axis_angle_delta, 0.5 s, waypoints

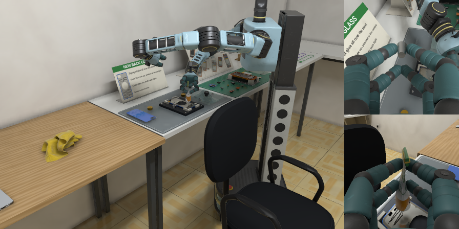R 393 227 120, 0 98 -17, 100 0 1, 0, tips 19 -4 129, 19 9 129, -19 12 129, -19 -10 129. L 553 172 240, -24 -84 -48, -94 33 -11, 10, tips 18 13 130, 19 -13 130, -19 -6 131, -19 5 131. Base. Camera 301 1733 685, 11 -90 -43, -99 -12 0

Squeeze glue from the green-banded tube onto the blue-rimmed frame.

right position: 0.6 0.5 -0.1; rotation: 0.97 0.25 -0.08 0.5; thumb: 0.0 1.6 -0.9; index: 0.0 -3.0 -2.1; middle: -0.1 -3.0 -1.9; ring: 0.0 3.0 -2.0
left position: 0.0 0.0 0.0; gripper: 0.0; thumb: 0.0 -0.8 -0.3; index: 0.0 1.3 -0.6; middle: 0.0 1.5 -0.7; ring: 0.0 -1.5 -0.8
base: 0.0 0.0 0.0
